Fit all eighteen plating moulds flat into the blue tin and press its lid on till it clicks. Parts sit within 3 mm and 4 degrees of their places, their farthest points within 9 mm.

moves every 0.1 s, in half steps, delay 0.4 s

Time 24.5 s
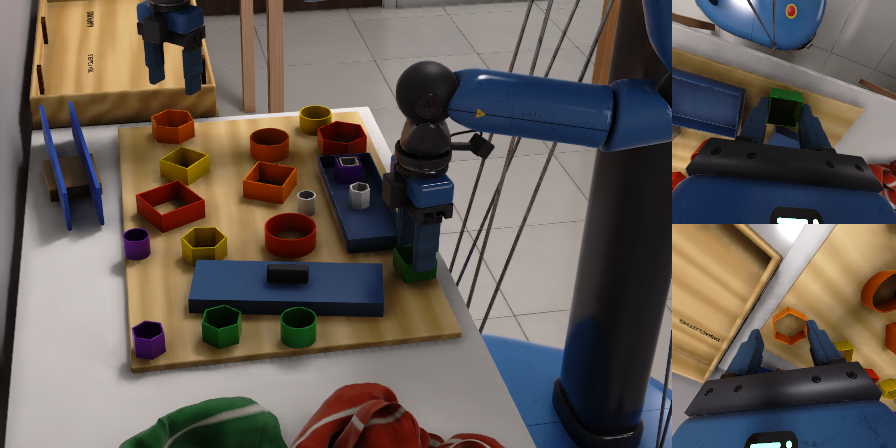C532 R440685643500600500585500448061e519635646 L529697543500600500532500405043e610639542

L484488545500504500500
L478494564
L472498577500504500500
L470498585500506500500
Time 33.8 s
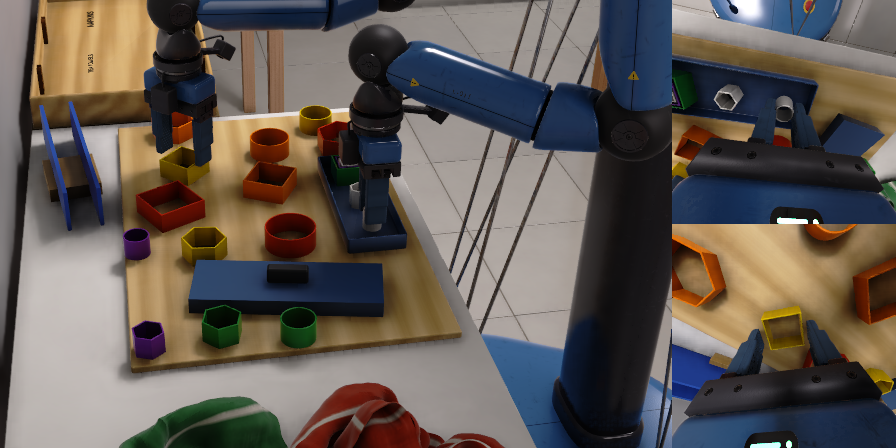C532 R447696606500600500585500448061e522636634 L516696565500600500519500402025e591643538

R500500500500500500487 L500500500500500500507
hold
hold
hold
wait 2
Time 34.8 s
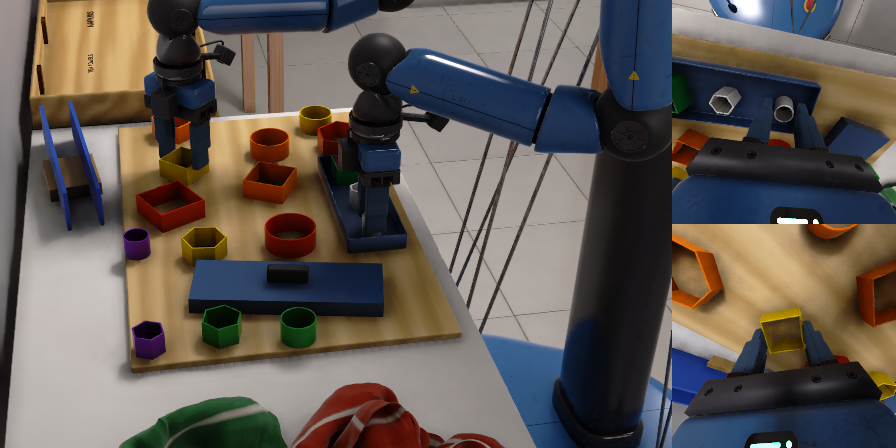C532 R447698606500600500585500448051e522636634 L516698565500600500519500402032e591643538

R506450500500494500500 L466478494500516500500
R515462498501490498500 L444488491500522500500
R526478498501486498500 L428494488500524500500
R544490499500480500500 L414498486500524500500
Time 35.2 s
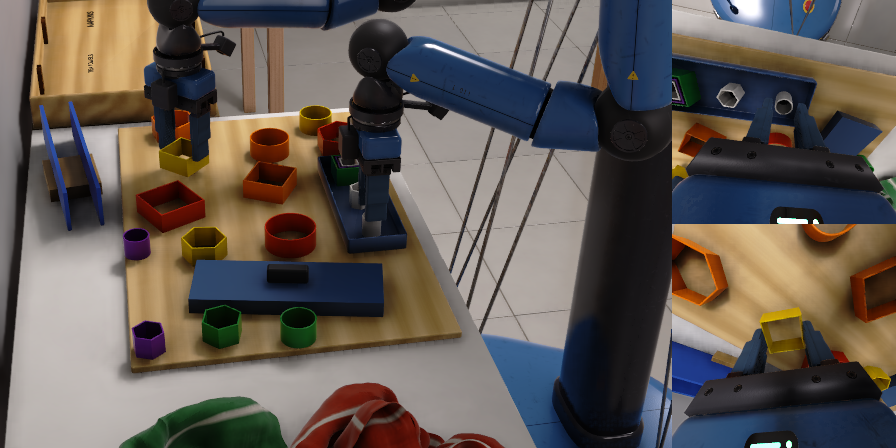C532 R447693606500600500586500448051e522636634 L515692565500600500517500402032e590643538

R566496497500474500500 L404498485500524500500
R581498496500472500500 L400498484499524502500
R589498496501474498500 L400498484499524502500
R591500497501474498500 L400498484498526499500
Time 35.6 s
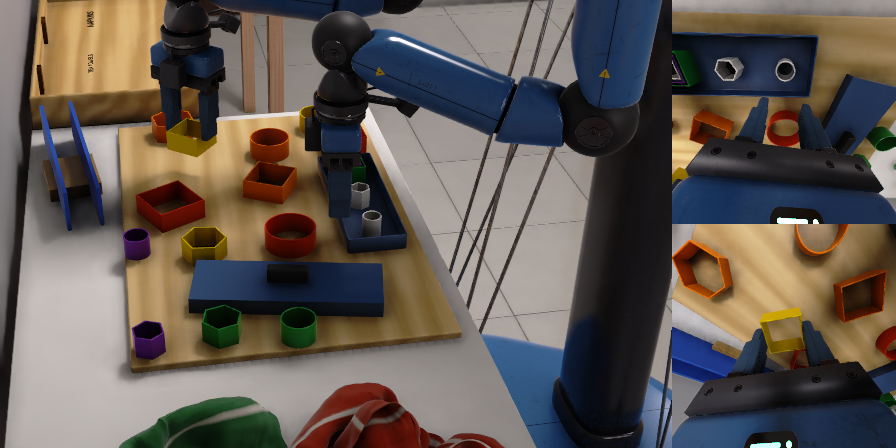C532 R452685606500600500590500456051e524637635 L502690563500600500501500400043e580644542

R592500495499472497500 L400498484497526501500
R592500495498472499500 L400500484499524502500
R591502497500474500500 L401500482500524500500
R591502497501474498500 L402500484500524500500
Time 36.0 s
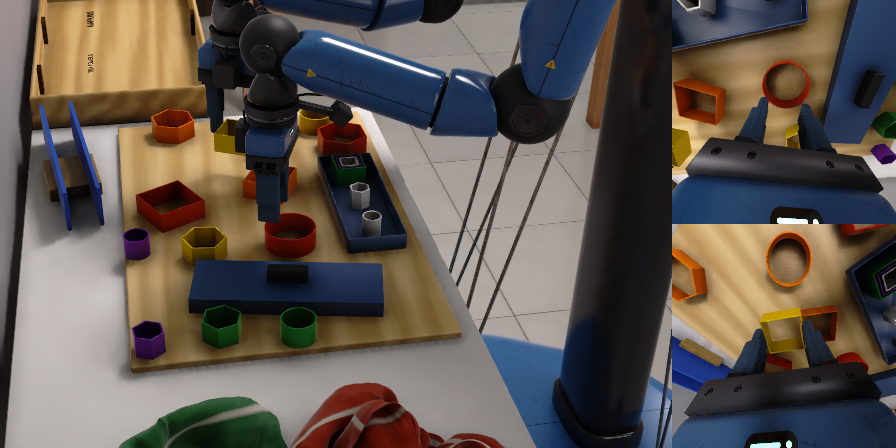C532 R470685605500600500597500476051e538642639 L480690559500600500482500402043e560642546

R589504496501474498500 L404500485499524502500
R578506497500474500500 L414502486499524502500
R564508497498474499500 L431506487501524503500
R542508498499480497500 L452508492501518503500
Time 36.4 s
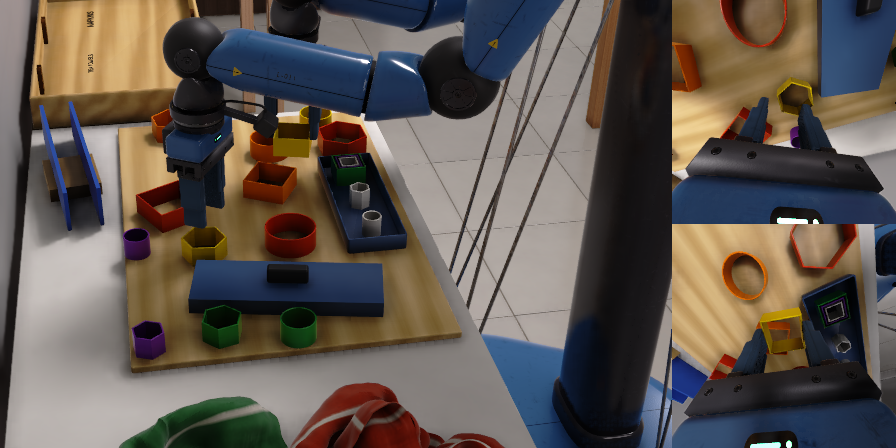C532 R490685604499600500600501496051e554644646 L458690556501600500463500407043e539635547

R525508499501488498500 L471506497499510502500
R513504498 L488502498
L498500499500502500500
R500500500
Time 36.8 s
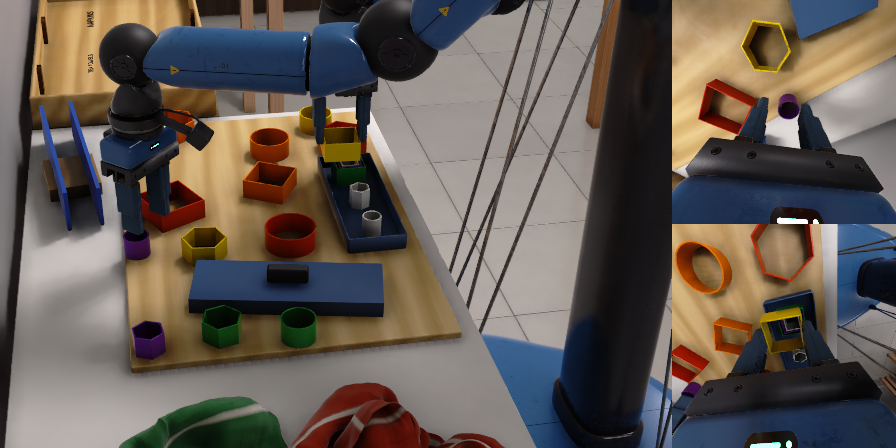C532 R506686603500600500599500516051e565644654 L440691553500600500447500415043e521623547

hold
hold
hold
R500506500 L500504500
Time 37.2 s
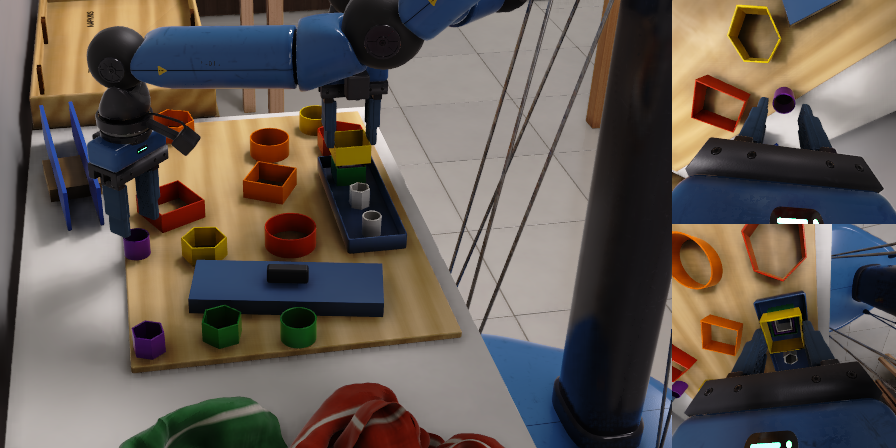C532 R508687603500600500598500520051e566644656 L438692552500600500444500417043e516619547

R500512500 L500508500
R500522500 L500516500
R500530500 L500522500
R500532500 L500522500
R500528500 L500520500
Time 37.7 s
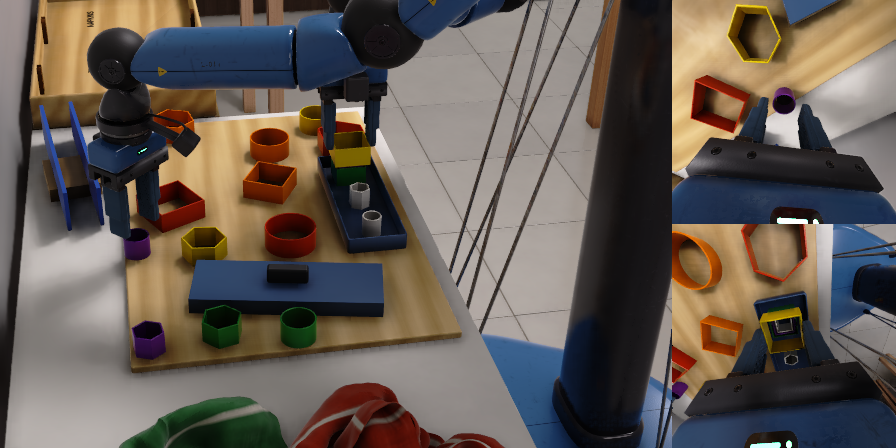C532 R508688603500600500598500519051e566644656 L438692552500600500444500417043e516619547

R500518500 L500514500
R500510500 L500508500
hold
hold
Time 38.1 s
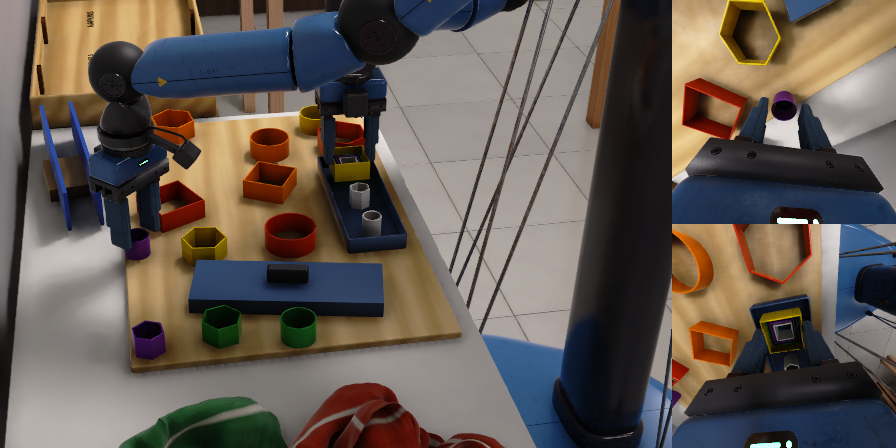C532 R508695603500600500598499519051e567643656 L438697552500600500444500417043e515618547

hold
R500502500500500500510 L500500500500500500488
R500502500500500500508
hold
hold
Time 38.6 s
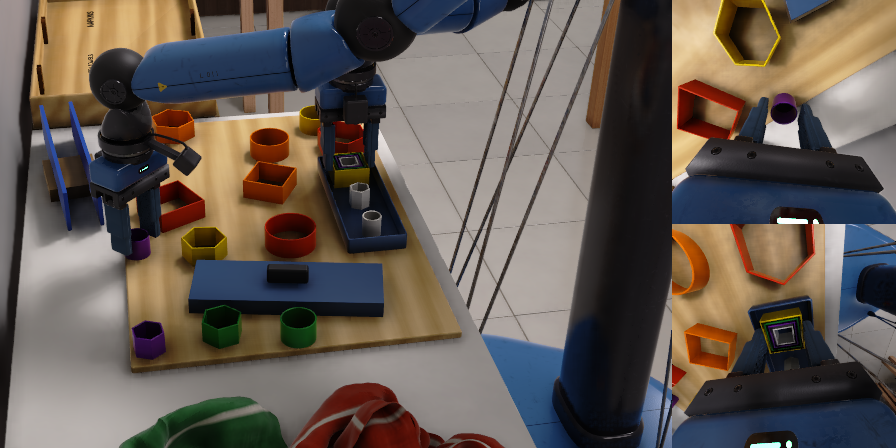C532 R508697603500600500598500519051e567643657 L438699552500600500444500417043e514617547

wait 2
R502486501 L500490500
R502466501 L502474501
R496462499500502500511 L503460499
R489474496500510500500 L504450499
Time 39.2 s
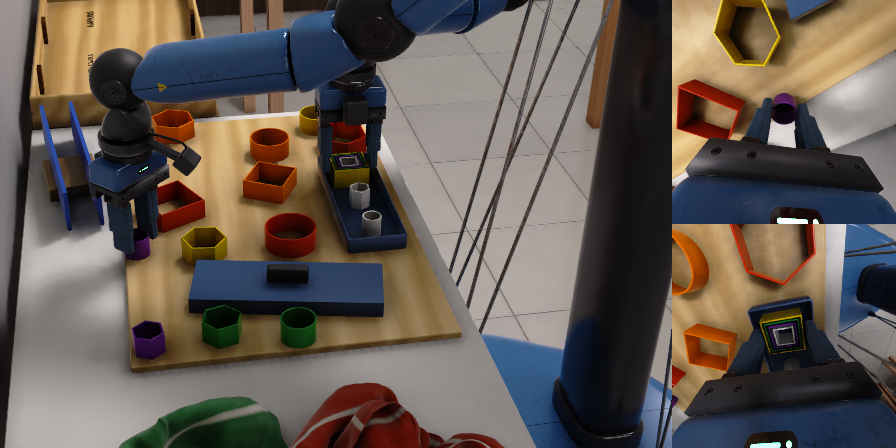C532 R508697603500600500598500519059e567643657 L438699552500600500444500417034e514617547

R477486493500516500500 L512456495
R468494490500520500500 L524470491
R460498488500522500500 L545486485
R452498485500522500500 L567492479
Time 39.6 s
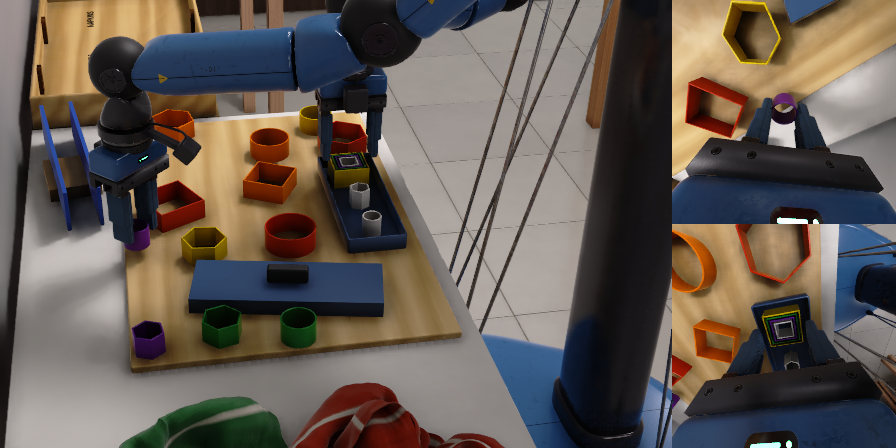C532 R508691603500600500598500519059e567643656 L438694552500600500444500417034e516619547

R451498483500520500500 L589496477
R450500485500520500500 L603498479
R448500484500520500500 L607500487
R448500484499520502500 L606502495
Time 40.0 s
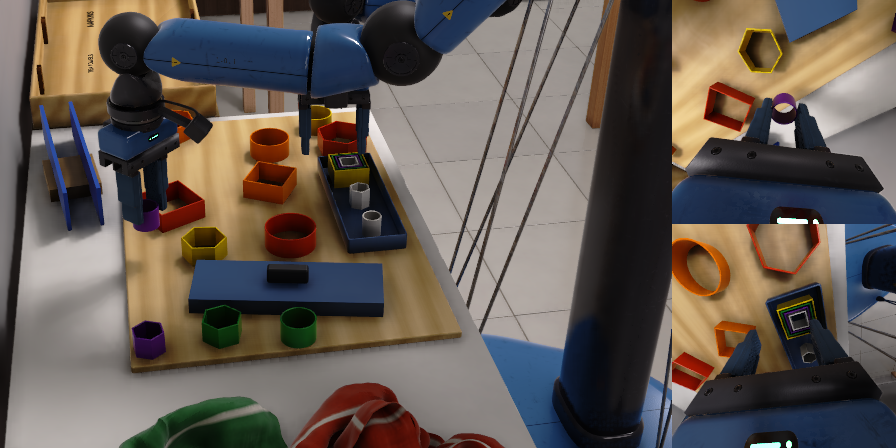C532 R501690601500600500600500504070e562644651 L443687550500600500444500417034e523625546

R452502485499522502500 L603502505
R460506488500522500500 L601502512
R471506491500518500500 L600502523
R483506495500512500500 L599502531
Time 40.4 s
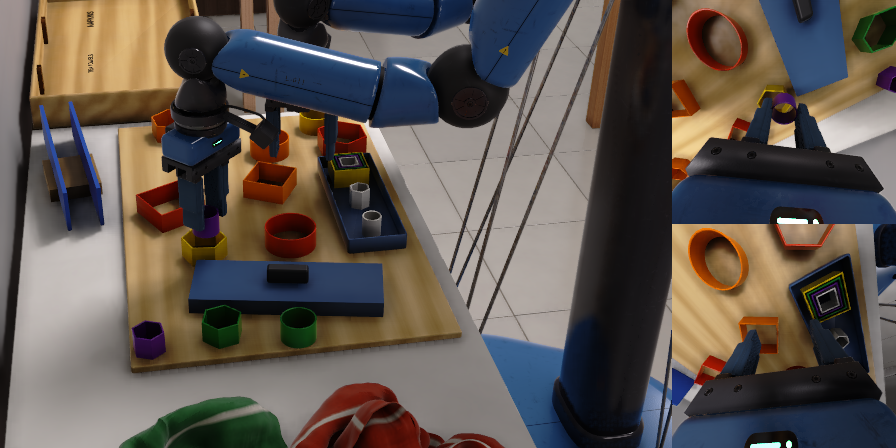C532 R490690597501600500599499489070e553644644 L464686546499600500444500417034e544637543

R490504497 L596502540
R496500499499502502500 L593502550
L585504551
L571508549
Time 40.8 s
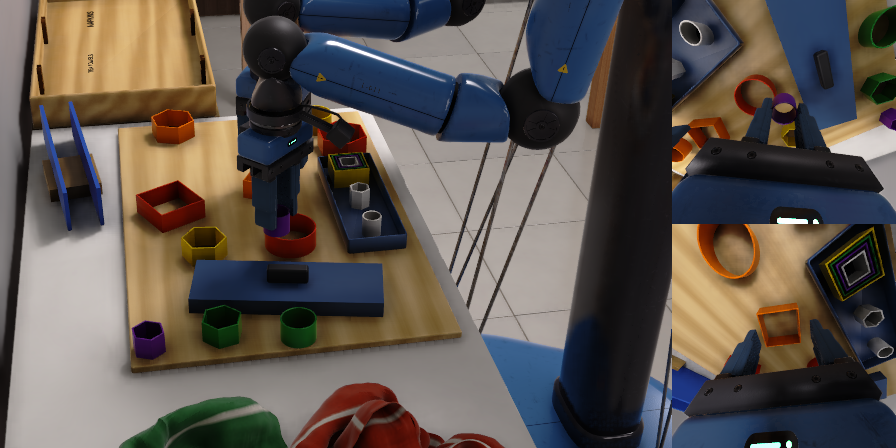C532 R481691595501600500596499473070e546643640 L487686549500600500444500417034e565643543

L552510541
L533510527
L516506515
hold
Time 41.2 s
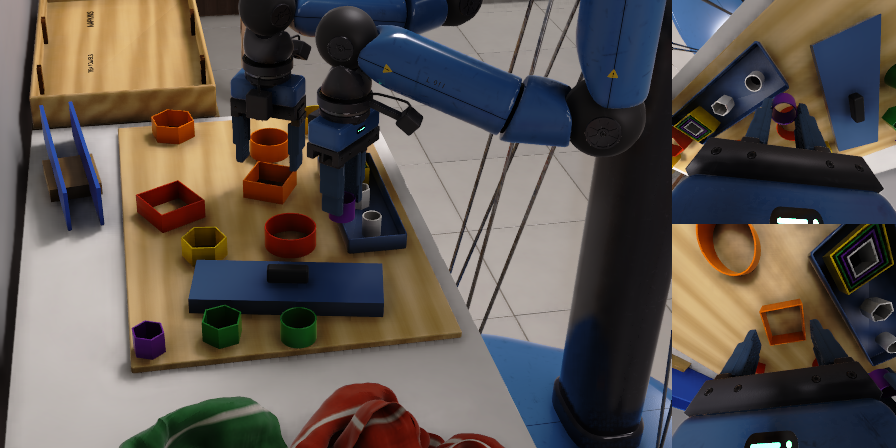C532 R479691594500600499595500470070e545643639 L507686559500600500444499417034e584644541

hold
L500500500
hold
hold
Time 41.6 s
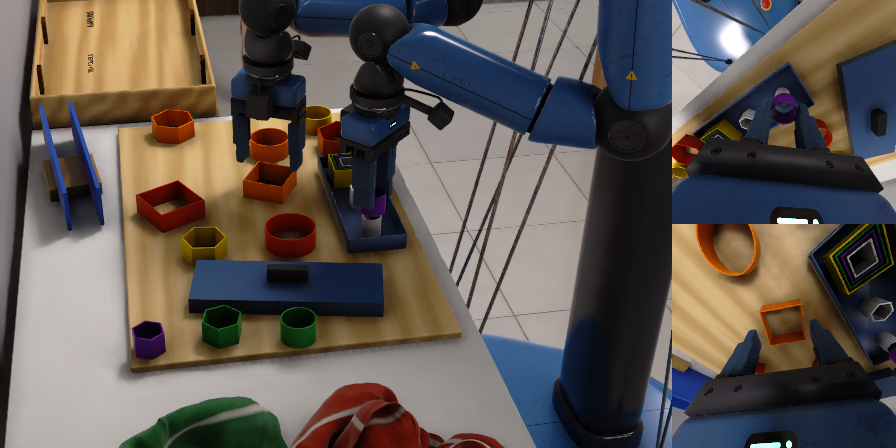C532 R479691594500600500596500470070e545643639 L516688565500600500444500417034e590643538

R500504500 L500506500
R500508500 L499514502
R501514503 L499524502
R502520501 L500530500
R500520500 L500530500
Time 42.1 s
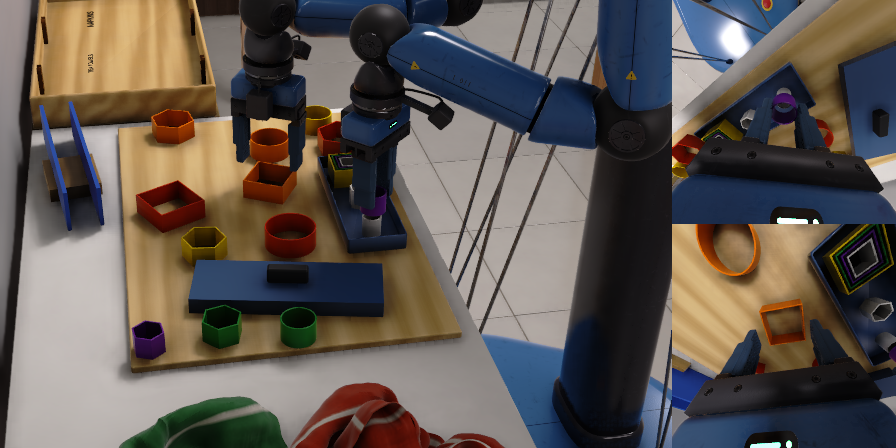C532 R479691594500600500596500470070e545643639 L516689565500600500444500417034e590643538

R500518500 L500526500
R500514500 L500518500
R500508500 L500512500
hold
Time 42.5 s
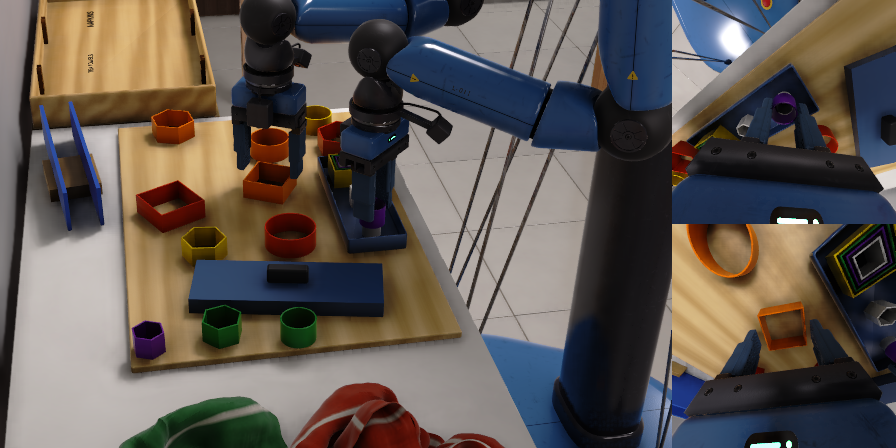C532 R480695594500600500596500470070e545643640 L516694565500600500444500417034e590643538

hold
R500500500500500500487 L502500501500500500508
hold
hold
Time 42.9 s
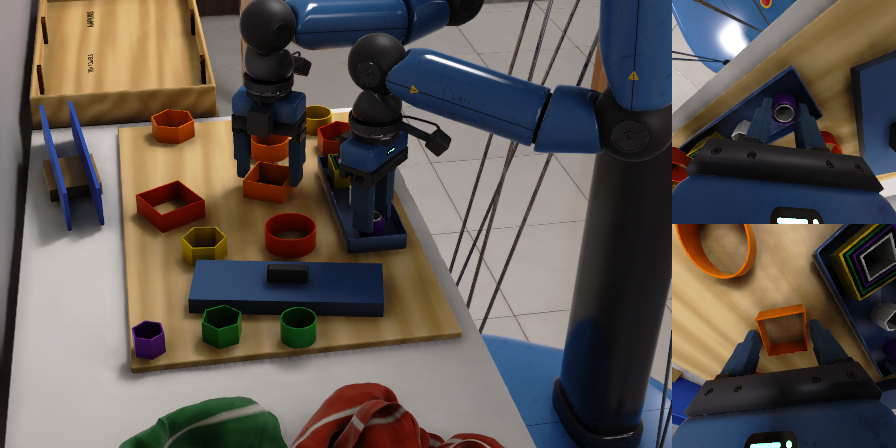C532 R480698594500600500596500470070e545643640 L516698566500600500444500417034e591643538

R500498500
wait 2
R500496500 L500496500
R500484500500500500496 L501476498
R502468501 L499458496500500500511
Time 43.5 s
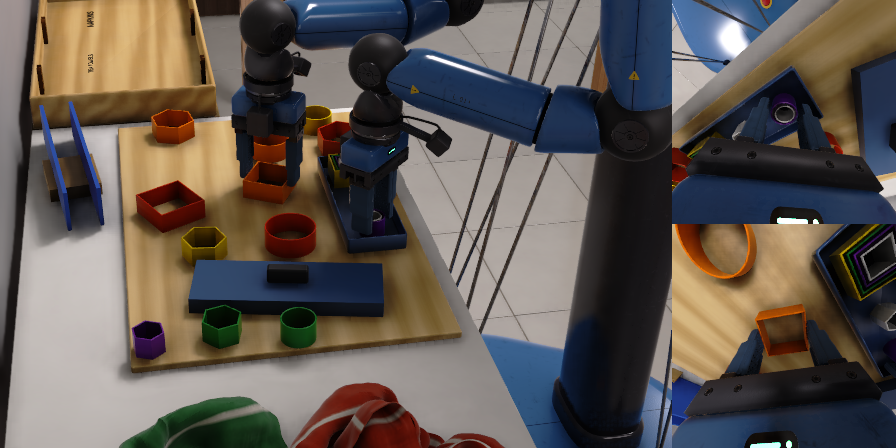C532 R480698594500600500596500470060e545643640 L516698566500600500444500417042e591643538

R504454501500496500500 L492464485
R506448502500494500500 L487478469
R510462503503490499500 L479488447
R517480505503486499500 L471494426
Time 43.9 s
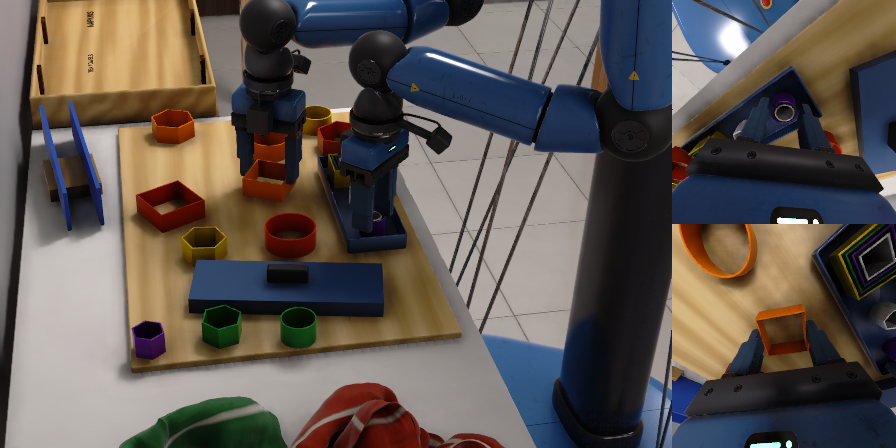C532 R479697594500600500596500470060e545643640 L516697565500600500444500417042e591643538

R532490510500482500500 L463498411
R546494514500478500500 L461500402
R555496517500476500500 L460500400
R562500517500476500500 L459500397
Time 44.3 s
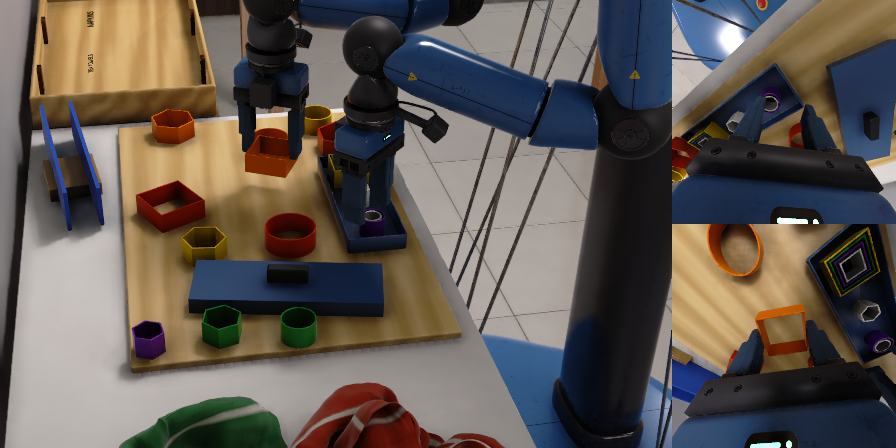C532 R481687595500600500597500475060e545643639 L513690558500600500444500417053e590644540

R564502518500476500500 L459500397
R563504520501474498500 L460502400
R555506517501474498500 L463506411
R544508514500476500500 L470506428
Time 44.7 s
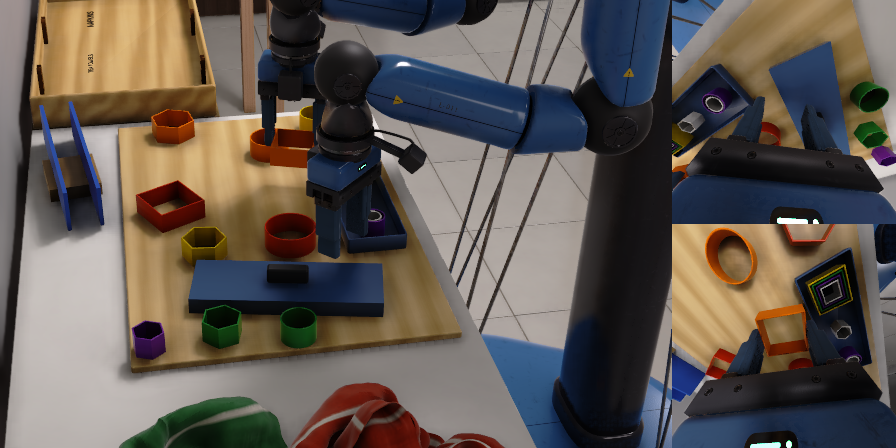C532 R490685598500600500600500491060e553644644 L505690538500600501444501417053e583644543

R531508509500484500500 L479506452
R519508506500490500500 L488506471
L494504486
hold
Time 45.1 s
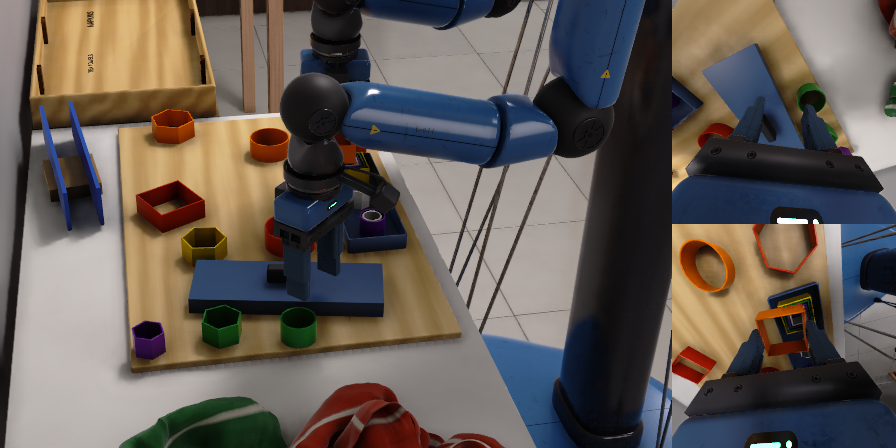C532 R504686602500600500599500511060e563644653 L496691516500600501444501417053e571644540

hold
hold
R500506500 L499502502
R500514500 L499508502
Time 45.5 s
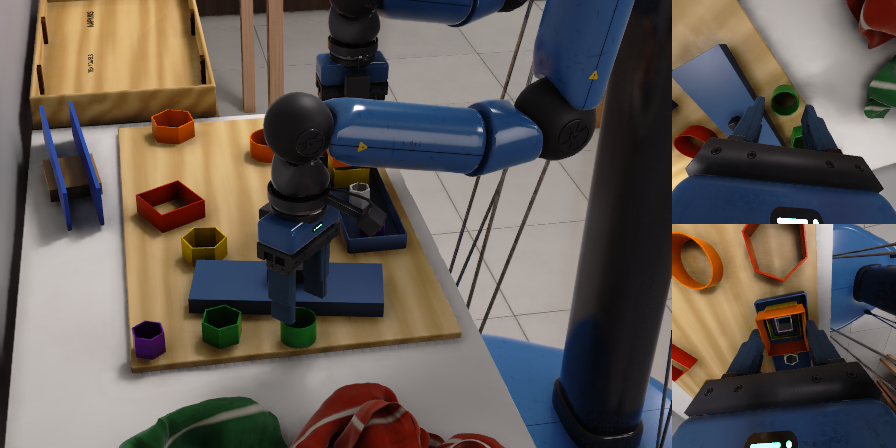C532 R508687603499600500598500520060e566643656 L493692509500600500444500417053e567643537

R502524501 L500514500
R500530500 L502518501
R500530500 L502520501
R500526500 L500518500
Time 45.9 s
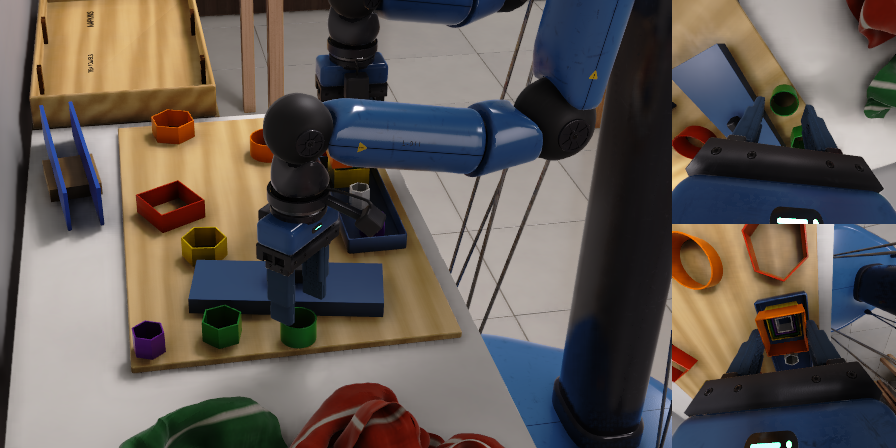C532 R508688603500600500598500519060e566643656 L493692509500600500444500417053e567643538

R500518500 L500512500
R500510500 L500508500
hold
hold
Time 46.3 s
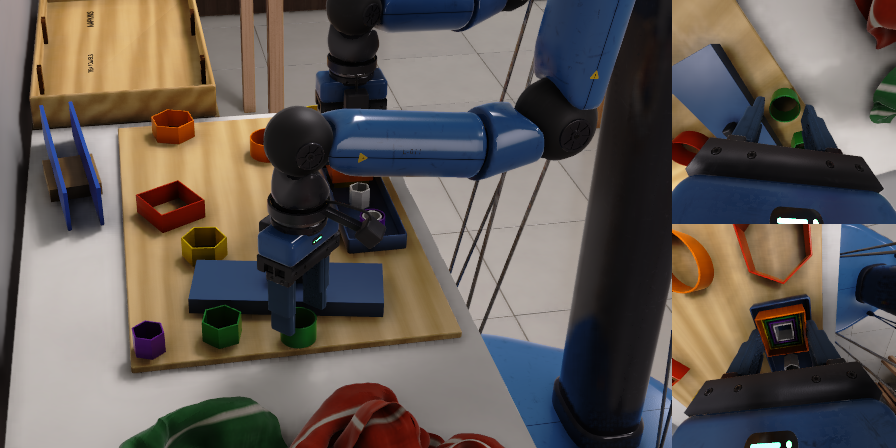C532 R508695603500600500598500519060e567643657 L493696509500600500444500417053e567643538

R500500500500500500510 L500498500500500500487
R500502500501500498508
hold
R500500500
R500494500 L500498500
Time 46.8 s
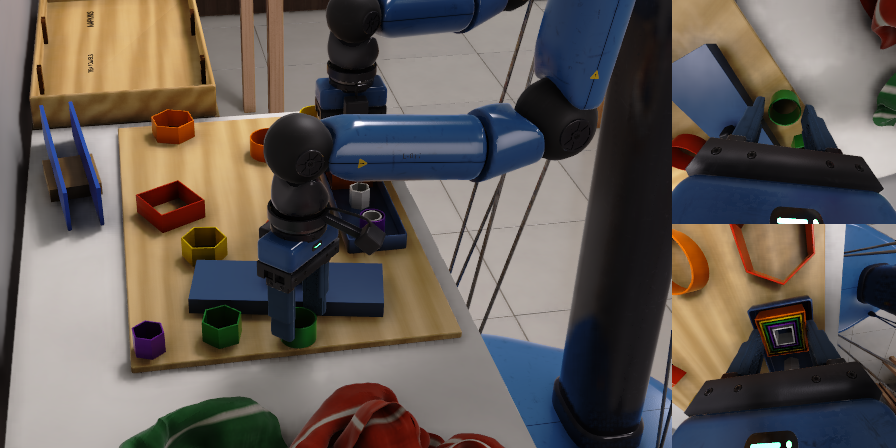C532 R508697603500600500598500519060e567643657 L493698509500600500444500417053e567643538

R500476500 L500484500
R499460502499498502493 L500466500500498500496
R499466510 L501454503
R495482522500500500500 L504450508500498500500
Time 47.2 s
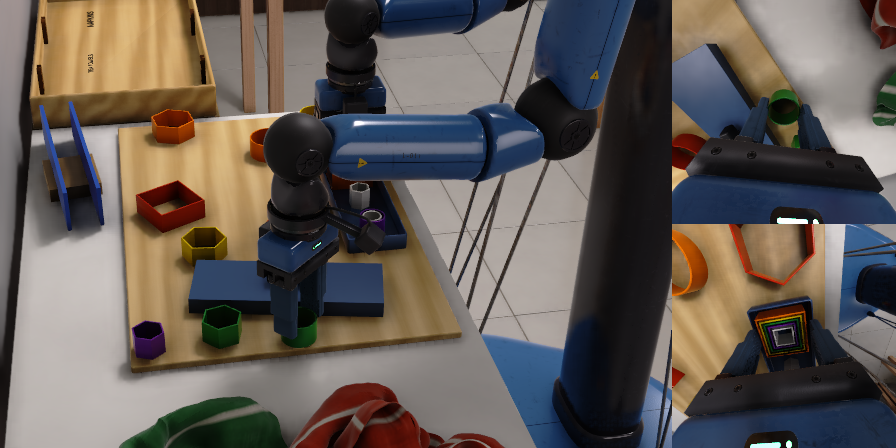C532 R508697603501600500598499519068e567643656 L493698509500600500444500417043e567643538

R489492534 L507462517500496500500
R486496546 L512478529500494500500
R483500553 L521490553500492500500
R482500559 L530494572500490500500
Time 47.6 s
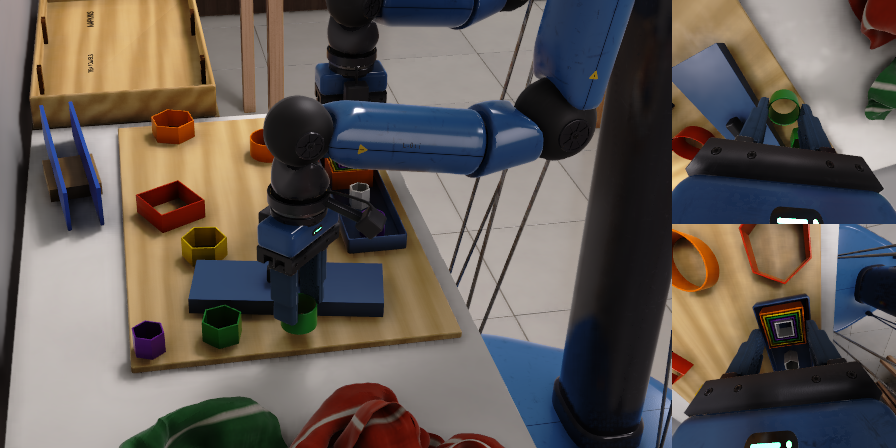C532 R508691604500600500598500520061e567643657 L493691509500600500445500417042e567643538

R480498563 L535496588500490500500
R480498563 L539498598502490501500
R481500561 L542500601502490501500
R481502561 L542502601503488499500
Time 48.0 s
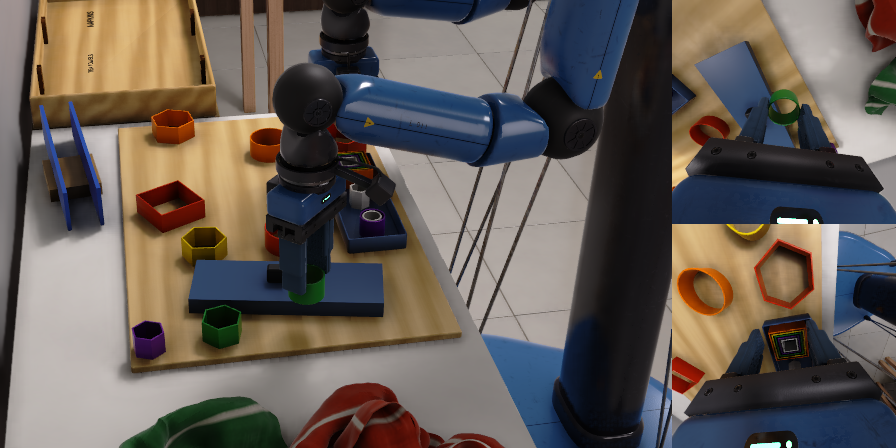C532 R505690613500600500598500520061e571643657 L496686516500600500449500414042e570644540

R481502561 L542504601503488499500
R481502561 L540504600502490501500
R482504553 L535506588502490501500
R484506543 L528508572503490499500
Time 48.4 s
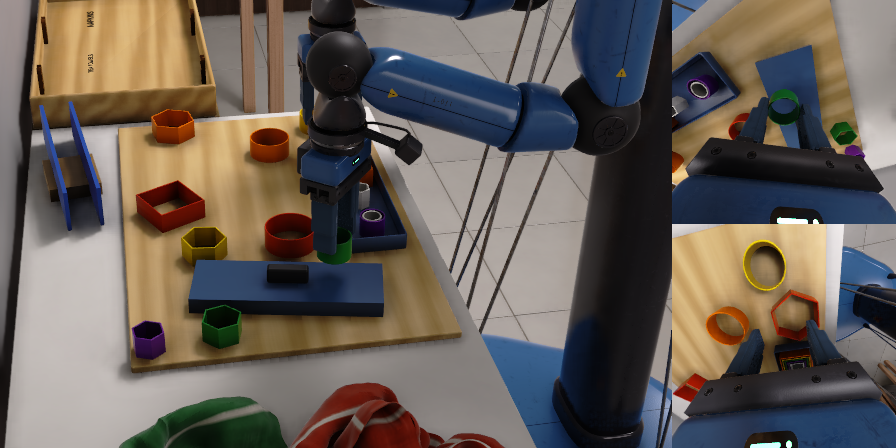C532 R501690627500600499598500520061e575642654 L504685537499600499456499410042e582644543

R491506529 L518508550503492499500
R495504517 L510508528500494500500
R498502508 L504504514
hold
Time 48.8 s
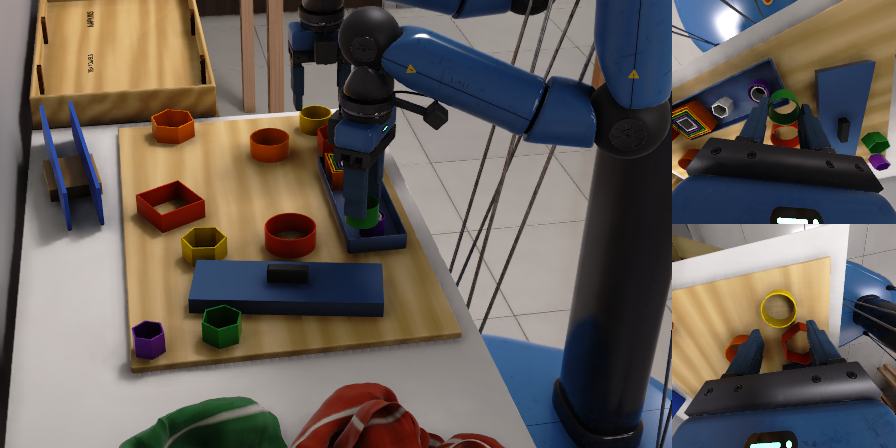C532 R497690640500600499598500520061e575643650 L513686558499600499463499407042e589644540

L500500500
hold
hold
R500500500
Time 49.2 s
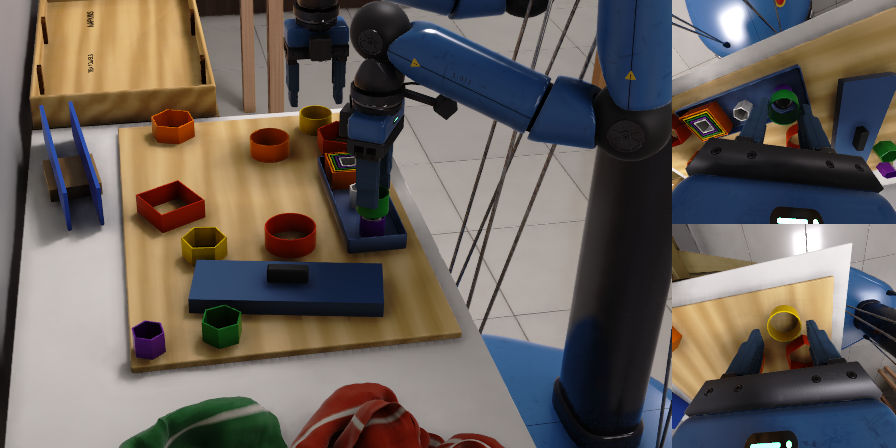C532 R495691645500600500598500520061e574643649 L516687565500600499468499405042e590643538

R500502500
hold
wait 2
R500504500 L500506500
R500508500 L500514500
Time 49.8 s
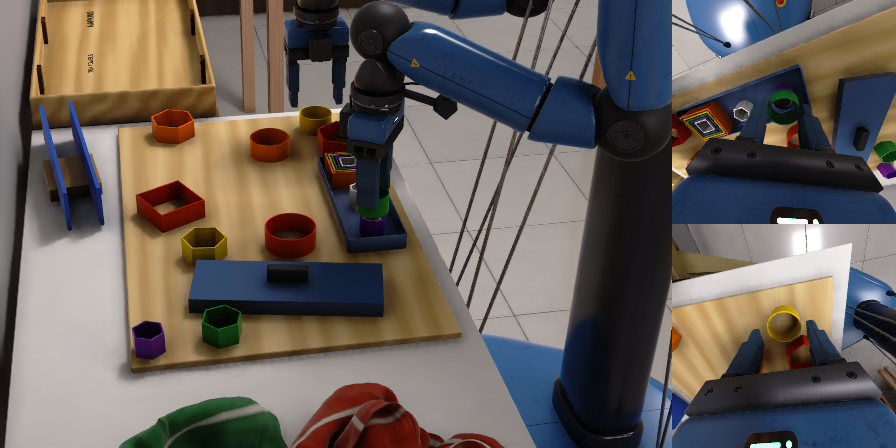C532 R495692645500600500598500520061e574643649 L516688565500600500468499405042e590643538

R500514500 L500522500
R500518500 L500530500
R502520501 L500530500
R500518500 L500526500502500501500
R500512500 L500518500
